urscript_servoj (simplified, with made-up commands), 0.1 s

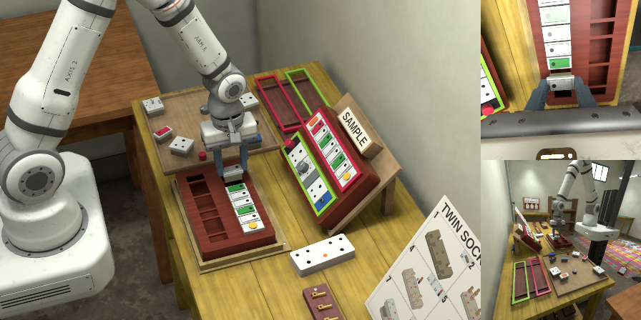R joints -14 28 127 0 24 104, 458 101 96, 0 0 -100, -100 0 0, 42. Torso joints 537. Base. Camera 177 -1162 1225, 18 74 -65, 96 -28 -6
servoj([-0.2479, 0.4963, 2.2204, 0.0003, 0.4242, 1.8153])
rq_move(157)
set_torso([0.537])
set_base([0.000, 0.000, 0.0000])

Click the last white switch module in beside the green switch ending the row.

servoj([-0.2489, 0.5002, 2.2209, -0.0002, 0.4183, 1.8136])
rq_move(180)
set_base([0.000, 0.000, -0.0003])
